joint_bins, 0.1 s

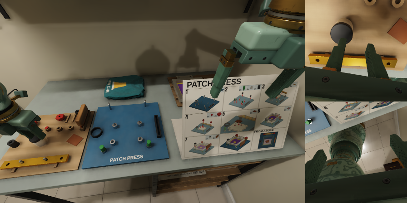R joints 141 47 -97 118 -96 120 -149, 374 -186 325, 0 0 -100, 1 -100 0, 110. L joints 115 86 -113 115 118 -98 57, 396 438 83, 0 -1 -100, -3 -100 1, 34. Torso joints 272. Base. Camera 175 2 490, 71 1 -71, 2 -100 0

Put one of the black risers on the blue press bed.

128 128 128 128 128 128 128 255 126 132 131 115 130 127 107 79 128 128 128 128
